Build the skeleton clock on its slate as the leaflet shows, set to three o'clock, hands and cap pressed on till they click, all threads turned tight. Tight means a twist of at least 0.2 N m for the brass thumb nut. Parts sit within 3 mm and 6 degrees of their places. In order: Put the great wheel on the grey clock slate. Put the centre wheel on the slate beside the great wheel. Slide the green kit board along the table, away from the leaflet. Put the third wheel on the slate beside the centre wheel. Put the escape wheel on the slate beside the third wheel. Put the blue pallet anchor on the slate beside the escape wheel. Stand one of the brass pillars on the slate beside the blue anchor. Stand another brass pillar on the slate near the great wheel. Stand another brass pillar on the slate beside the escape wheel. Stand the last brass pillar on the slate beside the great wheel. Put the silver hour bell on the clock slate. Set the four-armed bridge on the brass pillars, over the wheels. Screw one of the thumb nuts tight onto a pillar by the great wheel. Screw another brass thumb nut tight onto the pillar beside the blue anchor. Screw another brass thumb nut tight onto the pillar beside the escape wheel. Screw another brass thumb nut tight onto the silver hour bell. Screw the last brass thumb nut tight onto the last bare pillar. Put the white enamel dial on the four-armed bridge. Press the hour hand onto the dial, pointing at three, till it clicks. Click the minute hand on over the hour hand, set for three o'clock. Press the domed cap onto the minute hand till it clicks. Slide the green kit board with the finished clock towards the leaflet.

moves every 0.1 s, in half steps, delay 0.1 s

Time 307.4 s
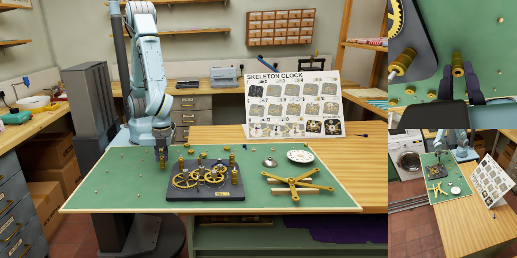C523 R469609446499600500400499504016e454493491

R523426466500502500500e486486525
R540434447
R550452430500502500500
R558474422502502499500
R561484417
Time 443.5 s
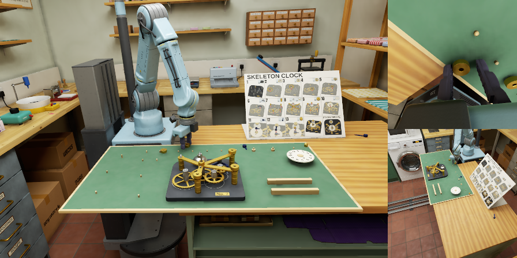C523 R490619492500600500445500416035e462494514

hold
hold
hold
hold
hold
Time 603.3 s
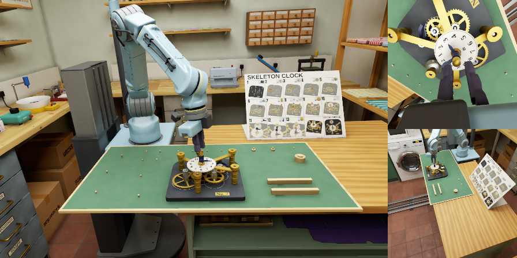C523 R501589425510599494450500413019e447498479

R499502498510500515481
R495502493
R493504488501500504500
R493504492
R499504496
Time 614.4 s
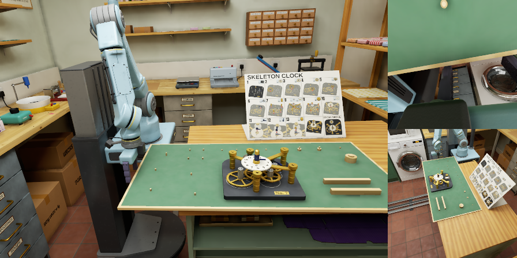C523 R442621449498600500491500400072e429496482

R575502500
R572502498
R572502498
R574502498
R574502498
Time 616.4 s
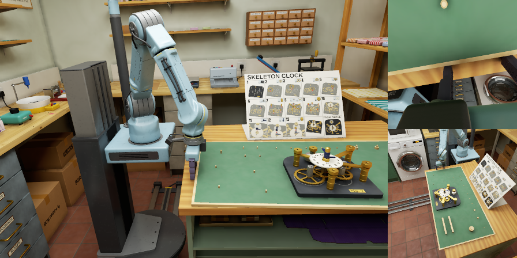C523 R496621449498600500490500400072e461502478

R532502501e501506491
Re496506491
hold
R523502500
R511500500
R498496501
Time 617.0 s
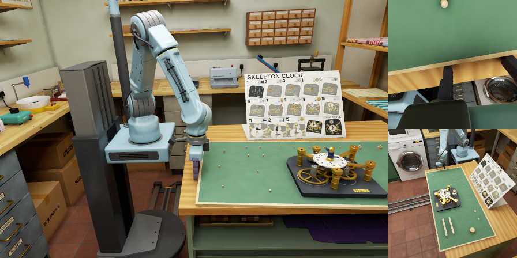C523 R498621449498600500491499400072e463502478

R490490502500484496500
R486480503
R488470507
R493460511
R498442518
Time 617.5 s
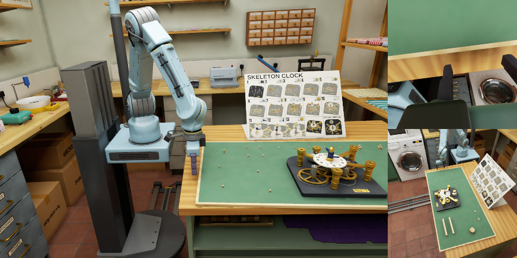C523 R495615450500600500498500400072e457499480

R500426523
R501422525
R500432522
R499450515
R500464511
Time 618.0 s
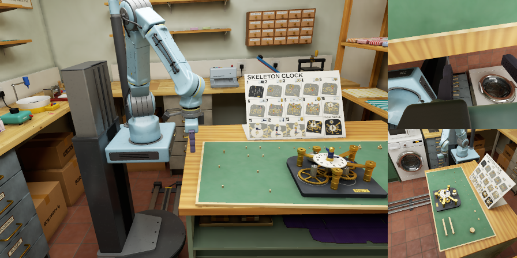C523 R495597456501600500499500400072e451490495

R501482504
hold
hold
hold
hold
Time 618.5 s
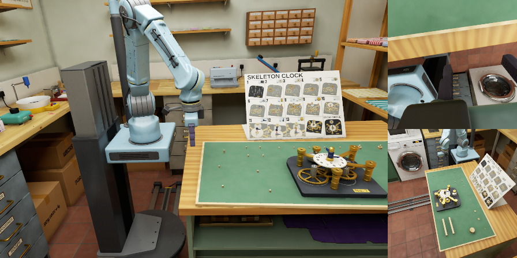C523 R495593457501600500499500400072e449488499

hold
hold
hold
hold
hold
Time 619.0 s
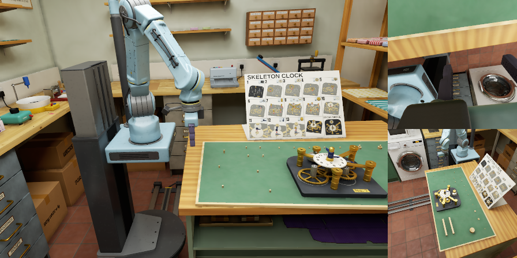C523 R495593457501600500499500400072e449488499

done
